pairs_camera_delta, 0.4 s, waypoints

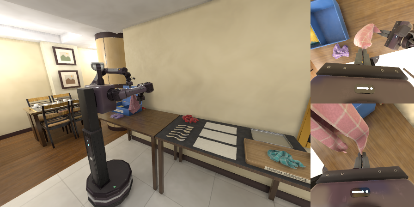R -210 -5 1611, -15 71 69, 92 -16 36, 2. L -331 -180 1606, 15 93 35, 59 19 -78, 3. Base. Camera 656, -3 -96 -26

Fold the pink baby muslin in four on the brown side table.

R: position x=+21 y=-8 z=-28 rotation rx=-7.7 ry=-11.6 rz=-6.6 grip=-2 | L: position x=-9 y=+19 z=-23 rotation rx=-0.2 ry=+6.6 rz=+3.2 grip=+3 | base forward=+0 left=+0 turn_left=+0.0
